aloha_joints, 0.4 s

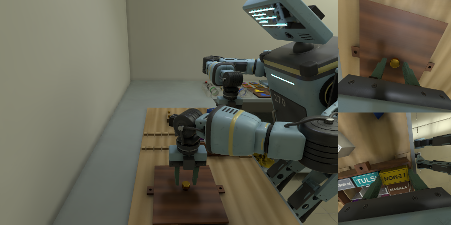R joints 112 29 -92 130 86 -88 11, 334 -80 90, 1 1 -100, -100 1 -1, 71. L joints 108 43 -90 80 87 -85 -53, 579 292 54, -1 0 -100, -100 1 1, 45. Torso joints 434. Base. Camera 663 809 511, -5 -92 -39, -100 5 2
[1.879, 0.744, -1.579, 1.397, 1.516, -1.483, -0.922, 0.41, 1.949, 0.511, -1.612, 2.267, 1.504, -1.542, 0.200, 0.64, 0.434, 0.000, 0.000, 0.000]

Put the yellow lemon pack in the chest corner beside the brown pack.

[1.878, 0.744, -1.579, 1.397, 1.516, -1.483, -0.922, 0.41, 1.952, 0.513, -1.608, 2.268, 1.509, -1.544, 0.191, 0.70, 0.434, 0.000, 0.000, 0.000]
